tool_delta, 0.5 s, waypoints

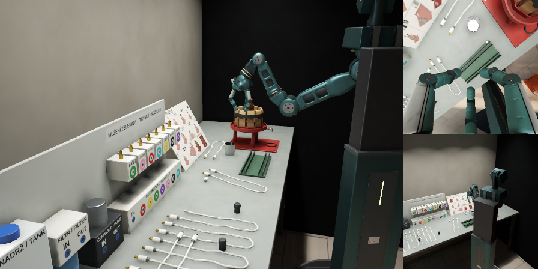R 198 350 1618, 0 100 0, 100 0 -4, 41, tips 0 -30 153, 25 14 152, -24 14 153. Base. Camera 637, 0 29 96, 100 1 0

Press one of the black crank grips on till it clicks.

R498500499500500500502t500500499i502500500m499500500 B430490667
